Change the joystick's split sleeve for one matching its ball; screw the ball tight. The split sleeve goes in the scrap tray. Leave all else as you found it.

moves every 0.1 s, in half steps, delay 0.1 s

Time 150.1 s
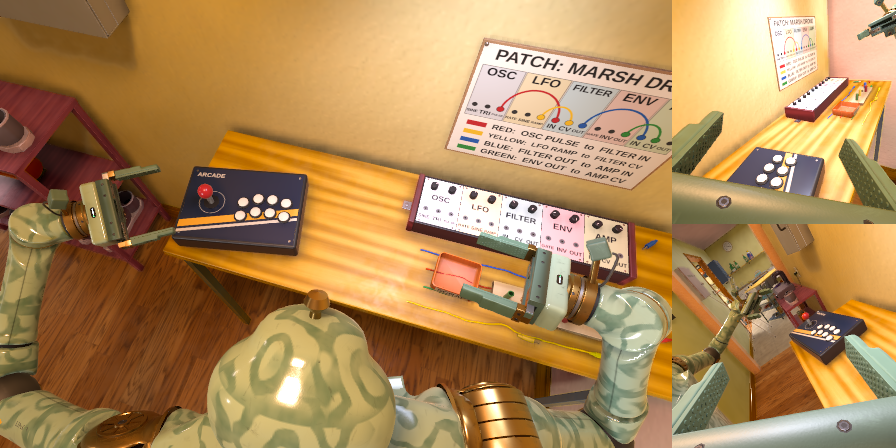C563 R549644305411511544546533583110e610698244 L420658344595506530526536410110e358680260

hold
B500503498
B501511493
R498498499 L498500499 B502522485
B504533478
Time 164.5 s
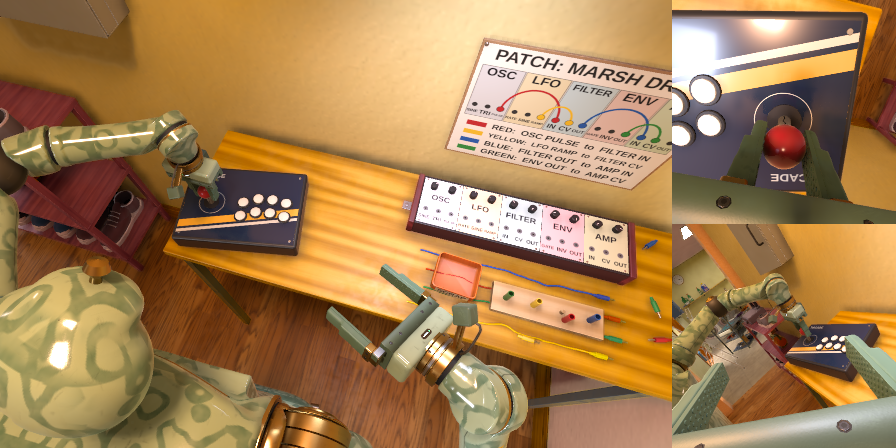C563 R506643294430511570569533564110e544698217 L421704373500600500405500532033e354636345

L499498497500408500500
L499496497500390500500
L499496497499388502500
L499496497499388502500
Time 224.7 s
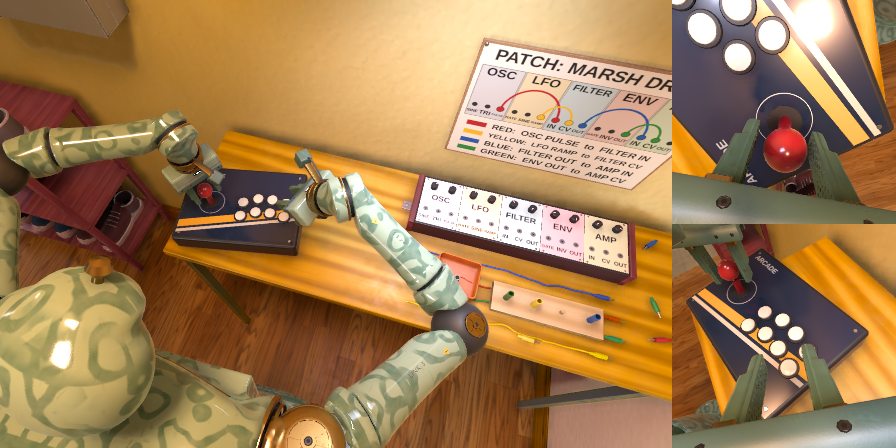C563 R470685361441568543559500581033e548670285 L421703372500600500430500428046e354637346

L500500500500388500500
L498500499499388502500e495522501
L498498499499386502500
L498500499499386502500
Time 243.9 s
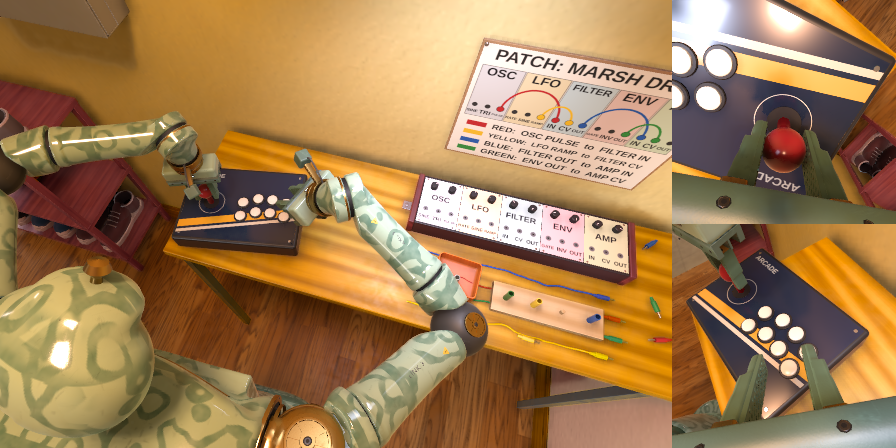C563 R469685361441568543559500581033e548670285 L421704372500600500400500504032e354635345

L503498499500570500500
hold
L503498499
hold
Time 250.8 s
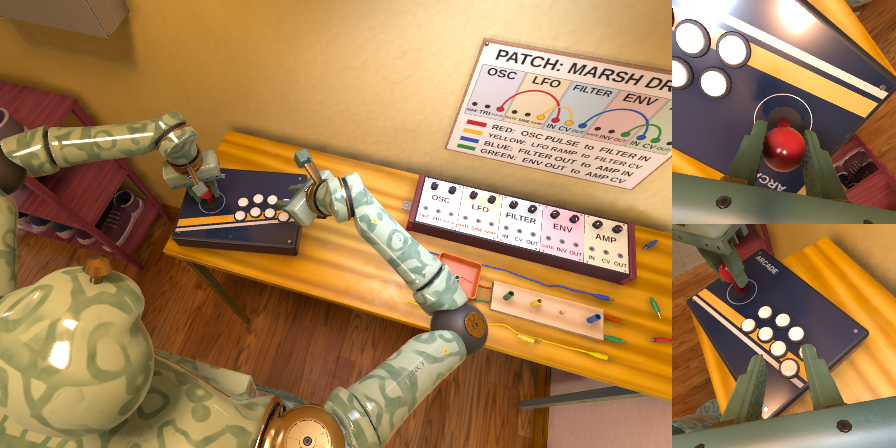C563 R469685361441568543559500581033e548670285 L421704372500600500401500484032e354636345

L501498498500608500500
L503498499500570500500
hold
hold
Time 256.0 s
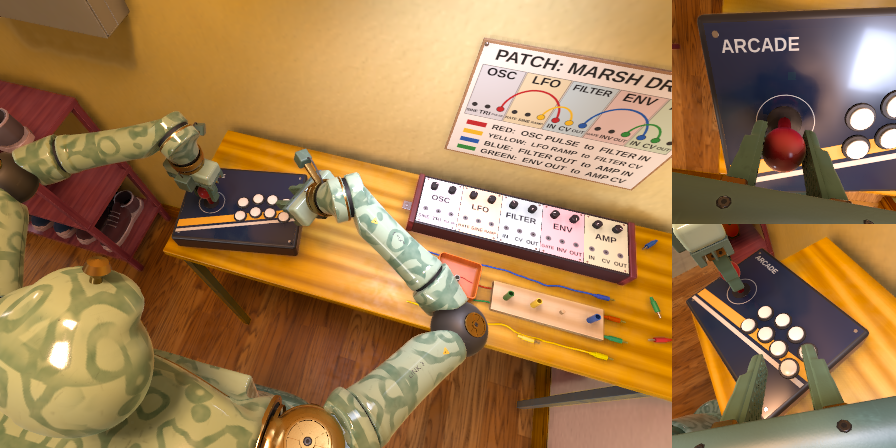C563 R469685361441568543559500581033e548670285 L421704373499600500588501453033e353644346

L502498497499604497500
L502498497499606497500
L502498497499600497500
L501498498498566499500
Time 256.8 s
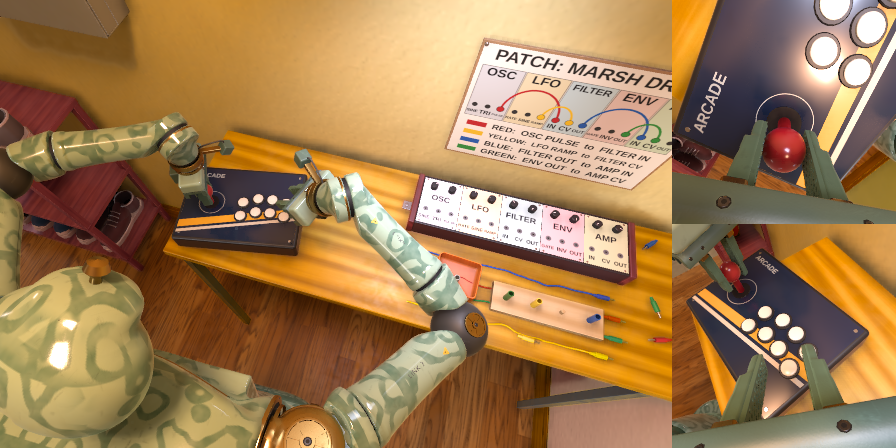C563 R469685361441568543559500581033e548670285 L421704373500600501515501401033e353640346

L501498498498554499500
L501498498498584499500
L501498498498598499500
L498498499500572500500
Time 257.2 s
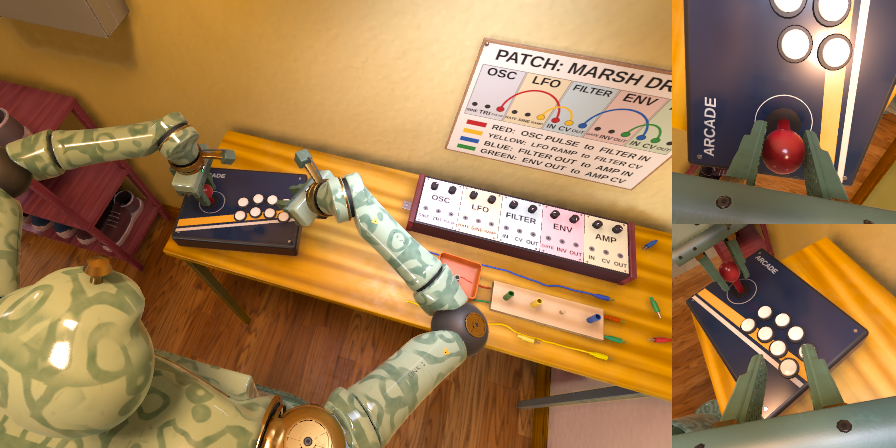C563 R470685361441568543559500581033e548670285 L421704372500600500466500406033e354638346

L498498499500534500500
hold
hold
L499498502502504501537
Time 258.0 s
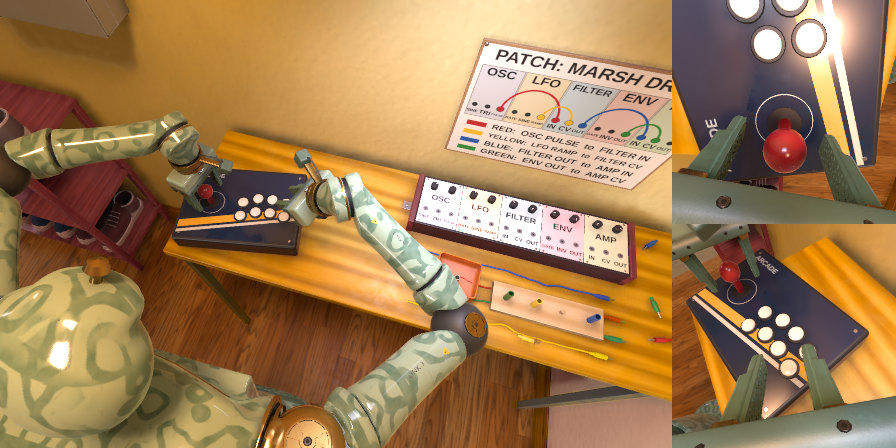C563 R469685361441568543559500581033e548670285 L421704372500600500453500412070e354638346

L499492497
L498484499
L500468500
L499454497
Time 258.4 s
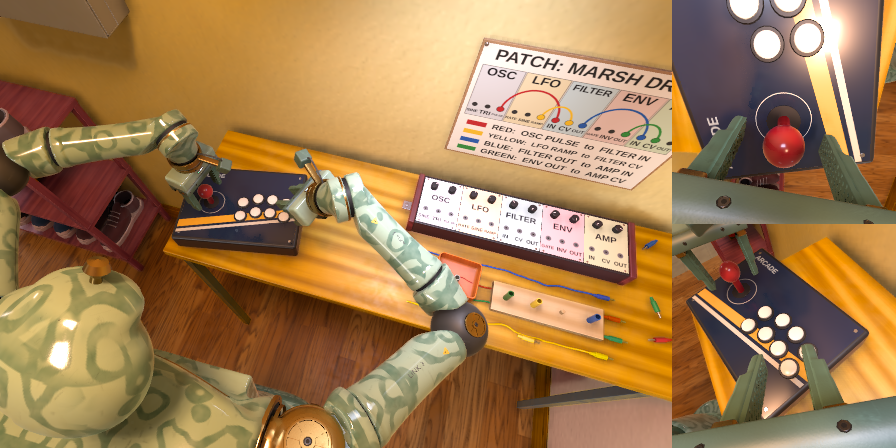C563 R469685361441568543559500581033e548670285 L421702372500600500453500412070e354637346

L497440494
L488432488
L471434474
L455442458498500499500
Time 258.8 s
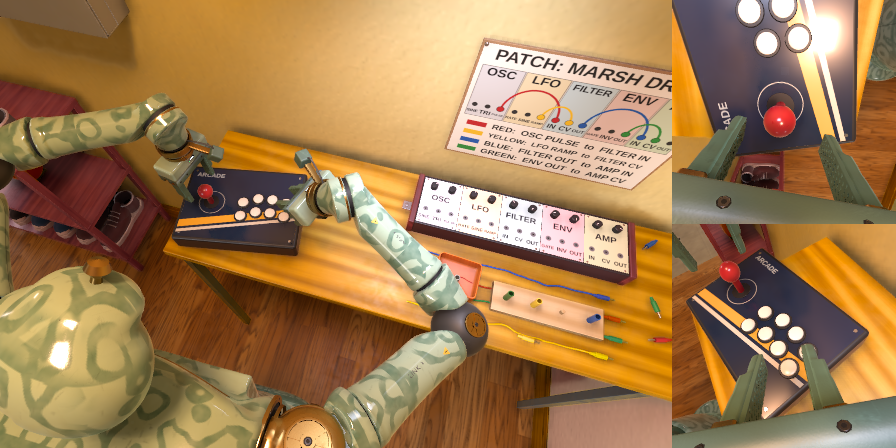C563 R470685361441568543559500581033e548670285 L420690371500600501453500412070e352631344

L448452451
L447458453
L454466459
L465474465
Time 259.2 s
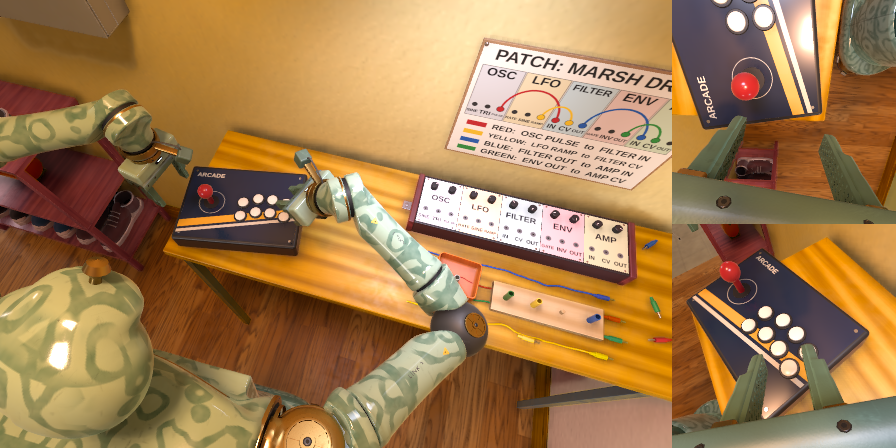C563 R469685361441568543559500581033e548670285 L409680362501600500453501412070e341625338

L475482476
L486488485
L493494492
L498498496
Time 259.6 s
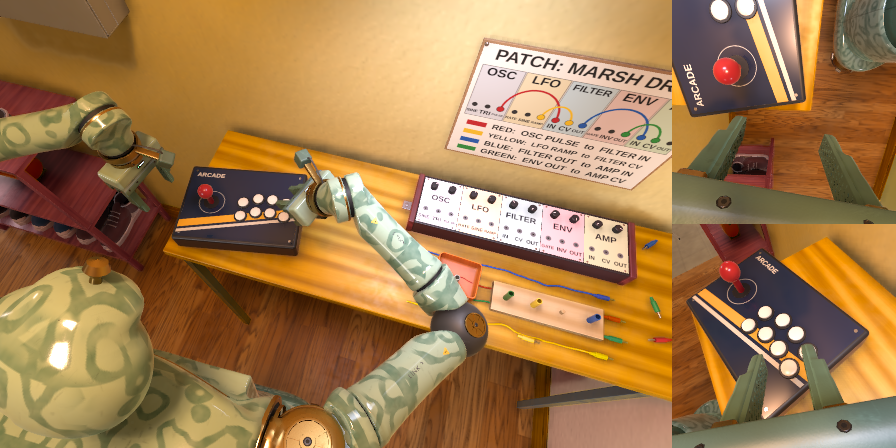C563 R469685361441568543559500581033e548670285 L405677357500600500453500412070e335624335

hold
hold
hold
hold
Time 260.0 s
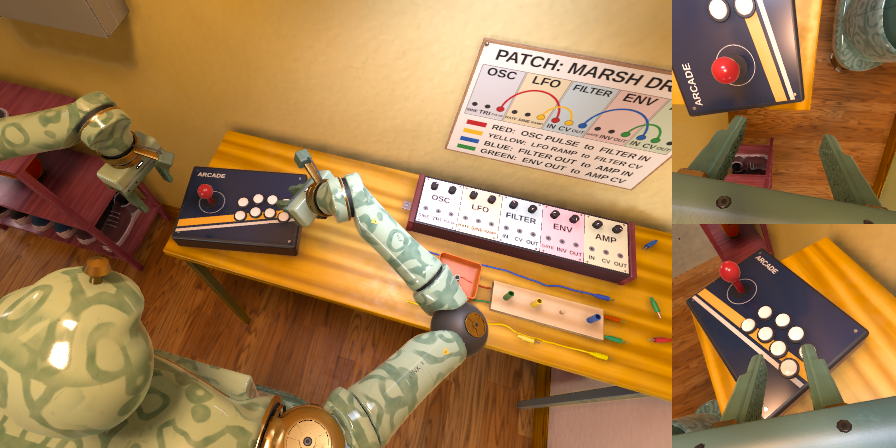C563 R469685361441568543559500581033e548670285 L404677357500600500453500412070e335624335

hold
hold
hold
hold
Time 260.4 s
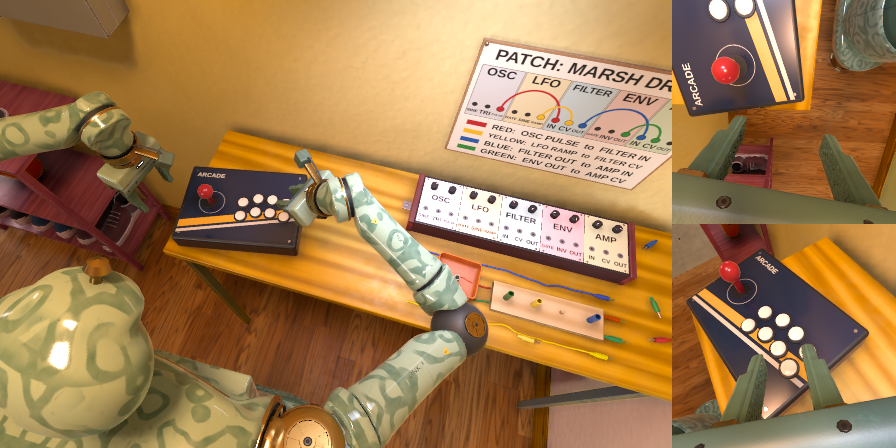C563 R469685361441568543559500581033e548670285 L404677357500600500453500412070e335624335

done
